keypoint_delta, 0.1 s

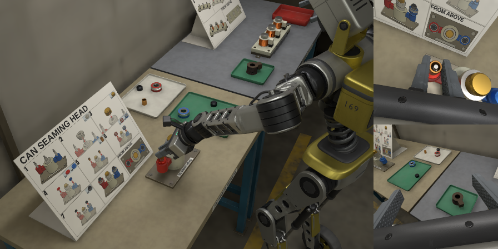R 478 681 1502, -93 34 -12, -17 -9 98, 110. L -90 879 907, -66 72 22, 31 -1 95, 19. Base. Camera 1004, -1 65 76, 100 1 0

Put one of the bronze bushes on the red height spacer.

L501511500493500482505500518 B500500500
